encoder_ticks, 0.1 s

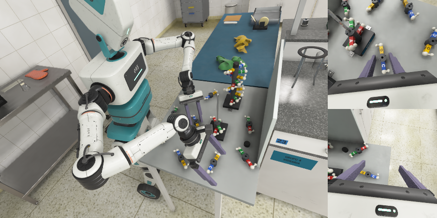R joints 91 60 -96 113 -122 72 69, 552 -292 112, 52 -9 -85, -17 -99 0, 128. L joints 82 37 -104 120 -120 50 29, 409 7 20, 23 -45 -86, -89 -46 0, 49. Torso joints 382. Base. Camera 575 -639 780, -34 65 -68, 94 29 -20
3080,2727,958,3337,664,2866,2839,128,2979,2467,868,3409,685,2617,2383,49,382,0,0,2048

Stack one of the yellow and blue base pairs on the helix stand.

3080,2727,958,3337,664,2866,2839,128,2979,2467,868,3409,685,2618,2383,20,382,0,0,2048
